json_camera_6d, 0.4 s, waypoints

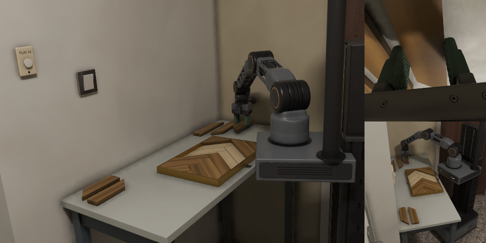R 319 3 2002, 7 96 27, 80 11 -59, 48. Base. Camera 602, -7 -96 -27
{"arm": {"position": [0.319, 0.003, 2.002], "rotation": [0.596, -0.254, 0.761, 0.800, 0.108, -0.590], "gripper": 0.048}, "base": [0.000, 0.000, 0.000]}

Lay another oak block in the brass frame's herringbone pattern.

{"arm": {"position": [0.280, -0.010, 1.939], "rotation": [0.718, -0.234, 0.656, 0.693, 0.150, -0.705], "gripper": 0.038}, "base": [0.000, 0.000, -0.001]}
